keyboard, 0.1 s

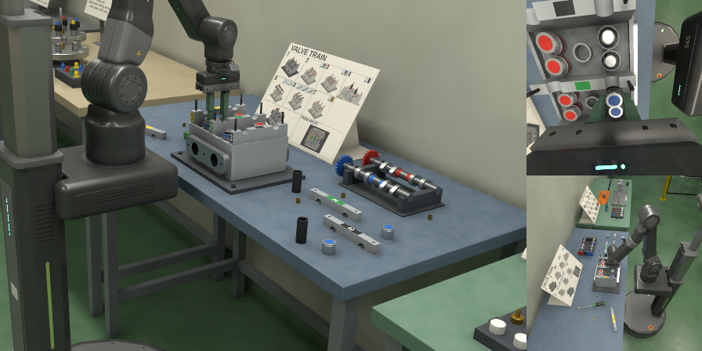R -95 548 1839, 0 100 0, -82 0 -57, 29. Base. Camera 695, 2 36 93, 100 -5 0

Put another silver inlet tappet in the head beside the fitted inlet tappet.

> d1 f1 x29
